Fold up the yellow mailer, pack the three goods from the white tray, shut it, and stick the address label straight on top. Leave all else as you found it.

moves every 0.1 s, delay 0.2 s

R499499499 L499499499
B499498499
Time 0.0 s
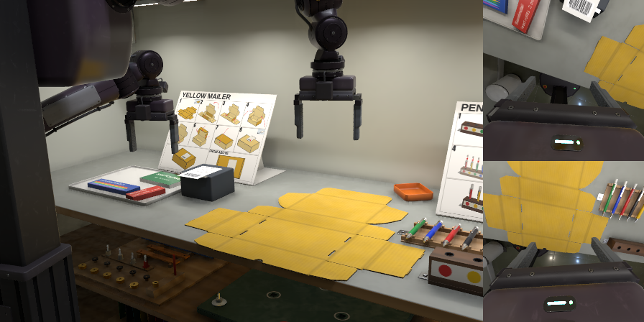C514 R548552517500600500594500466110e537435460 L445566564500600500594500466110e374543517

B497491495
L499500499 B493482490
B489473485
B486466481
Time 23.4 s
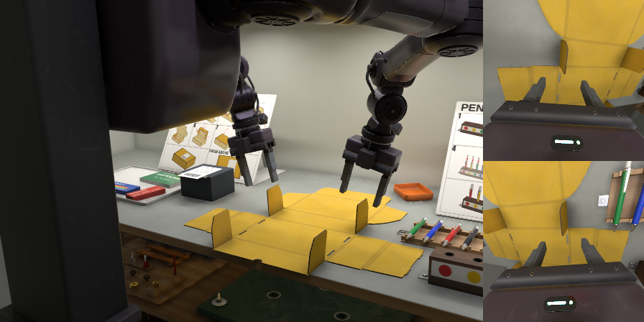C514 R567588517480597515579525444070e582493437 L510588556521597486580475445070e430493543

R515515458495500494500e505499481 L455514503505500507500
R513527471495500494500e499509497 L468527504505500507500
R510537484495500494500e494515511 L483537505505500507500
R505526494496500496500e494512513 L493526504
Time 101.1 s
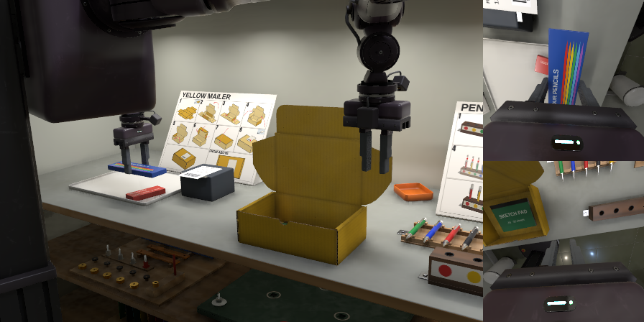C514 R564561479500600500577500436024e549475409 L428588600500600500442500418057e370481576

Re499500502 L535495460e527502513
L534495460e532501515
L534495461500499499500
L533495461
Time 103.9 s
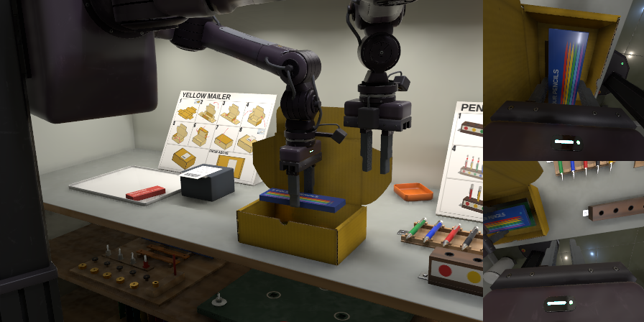C514 R564561479500600500577500436024e549476409 L534588518501600500444500417057e474491551

L498500502
hold
hold
hold
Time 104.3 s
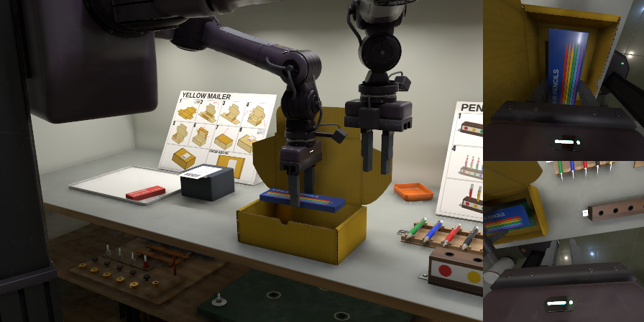C514 R564561479500600500577500436024e549476409 L534588518500600500444500417057e474491551

hold
L499515500
L498530500
L498537499500500500500
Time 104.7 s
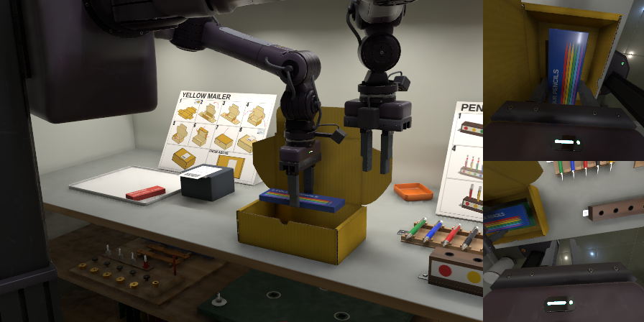C514 R564561479500600500577500436024e549476409 L534589518501600500444500417057e474492551

L499534501
L498523500
L498512500500500499510
L498504500
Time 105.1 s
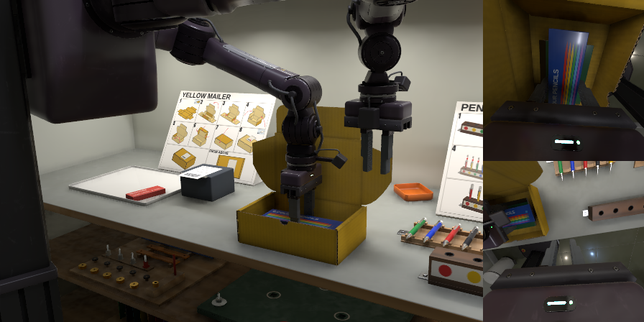C514 R564561479500600500577500436024e549476409 L534604518500600500445500417057e474500546

L498501500500500500500
hold
hold
hold
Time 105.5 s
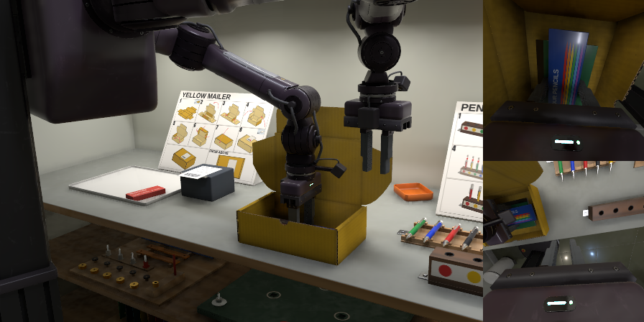C514 R564561479500600500577500436024e549476409 L534606518500600500445500417066e474501545

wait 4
L498498501
hold
hold
hold
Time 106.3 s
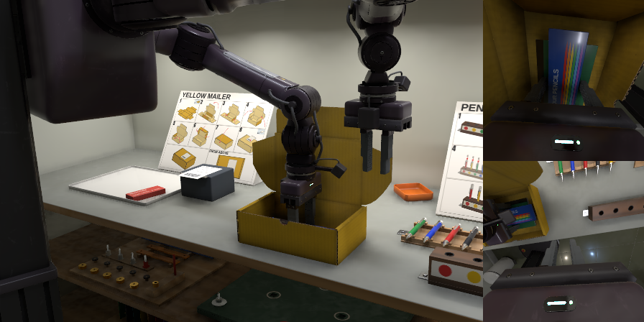C514 R564561479500600500577500436024e549476409 L534606518500600500444500417067e474501545

L498476500e503485505
L497454501500500500504
L491449503500499500500
L480457505500498500500
L466472511500497500500
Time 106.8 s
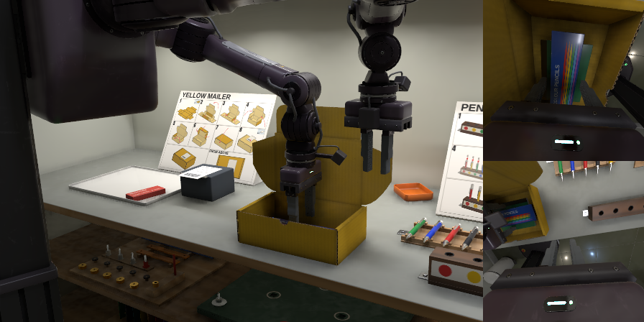C514 R564561479500600500577500436024e549476409 L533594518500600500445500417067e473492552

L454487516500495501500
L451495521500490501500e469498536
L452499526499486500500e466498534
L454501529499483500500
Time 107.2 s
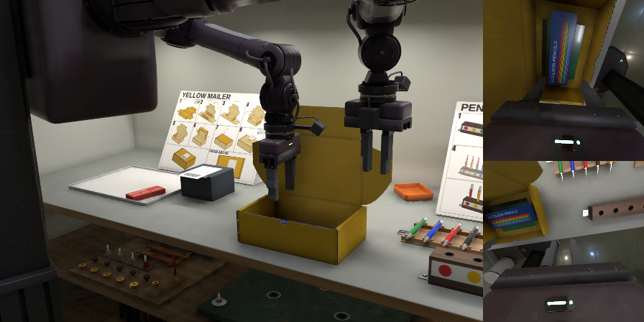C514 R564561479500600500577500436024e549476409 L518583523500600500450500413071e461489567

L456501530500481501500
L456501531500481501500
L457501531500482500500
L459502534500483500500
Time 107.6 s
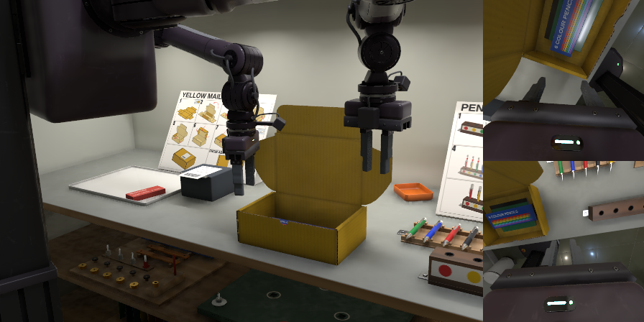C514 R564561479500600500577500436024e549476409 L500584533500600500472500404071e447489577

L462504536500484501500e453497516
L464505539500485501500e454494512
L466505540500486500500e453495508
L466506541500486500500e453497504
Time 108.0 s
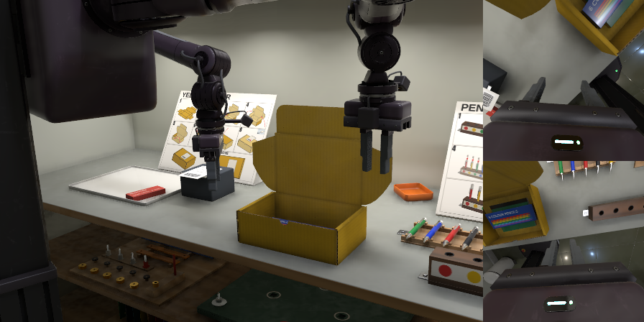C514 R564561479500600500577500436024e549476409 L480585550500600500501500400071e419488587

L466506541500486500500e455495501
L466506541500486500500
L467506541501486500500
L467506541501486500500
